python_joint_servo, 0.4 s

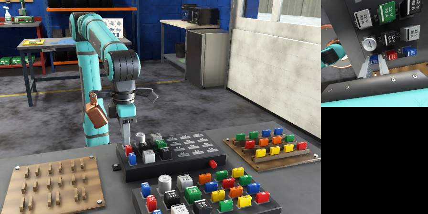R joints -10 -14 115 0 79 97, 498 80 59, 0 0 -100, 100 7 0, 22. Camera 1283 1 460, -91 22 -36, 23 97 0
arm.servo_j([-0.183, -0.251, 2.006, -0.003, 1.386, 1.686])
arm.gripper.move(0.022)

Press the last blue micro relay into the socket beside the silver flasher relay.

arm.servo_j([-0.182, -0.248, 2.012, -0.001, 1.380, 1.685])
arm.gripper.move(0.000)
